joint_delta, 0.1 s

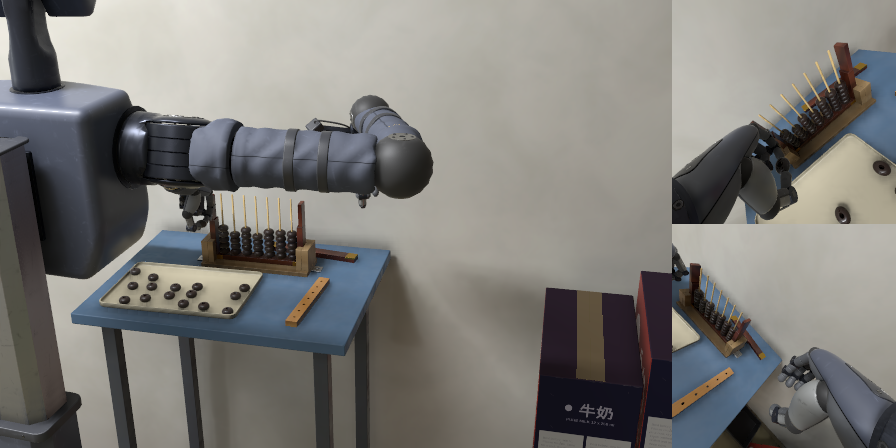R joints 72 84 -75 112 -101 52 -167, 500 -380 1078, 0 0 -100, 95 30 0, 33, tips 15 23 124, 21 71 126, 4 71 125, -12 72 122, -27 74 109. L joints 69 19 -91 106 31 -85 86, 504 -16 965, 0 0 -100, -100 6 0, 9, tips 18 -30 106, 18 -64 108, 6 -43 64, -10 -41 57, -21 -41 52. Torso joints 796. Camera -1049 -842 1707, 87 29 -39, 31 -95 -2

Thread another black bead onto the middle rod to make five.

R499500500499501499499501t500500500i500500500m500500500r500500500l500500500 L546448526440555496463491t500497499i501505498m500499499r499498500l500500500
